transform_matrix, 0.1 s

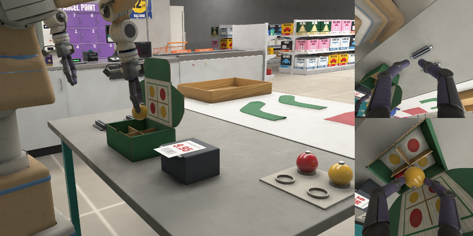R 403 -67 142, 15 -3 -99, 70 71 8, 38, tips 0 -27 146, 0 28 147. L 350 282 201, 14 -11 -98, 64 76 0, 18, tips 0 17 146, 0 -17 147. Base. Camera -194 -915 358, 65 72 -24, 74 -67 -3
right matrix: -0.700 0.698 0.150 0.403 0.702 0.711 -0.033 -0.067 -0.130 0.082 -0.988 0.142; gripper: 0.038; thumb: 0.000 -0.027 0.146; index: 0.000 0.028 0.147
left matrix: -0.752 0.645 0.135 0.350 0.636 0.764 -0.110 0.282 -0.175 0.003 -0.985 0.201; gripper: 0.018; thumb: 0.000 0.017 0.146; index: 0.000 -0.017 0.147
base: 0.000 0.000 0.000

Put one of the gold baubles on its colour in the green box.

right matrix: -0.697 0.695 0.179 0.420 0.702 0.712 -0.032 -0.036 -0.150 0.103 -0.983 0.141; gripper: 0.024; thumb: 0.000 -0.020 0.144; index: 0.000 0.019 0.144
left matrix: -0.752 0.645 0.135 0.350 0.636 0.764 -0.110 0.282 -0.174 0.004 -0.985 0.201; thumb: 0.000 0.018 0.146
base: 0.000 0.000 0.001
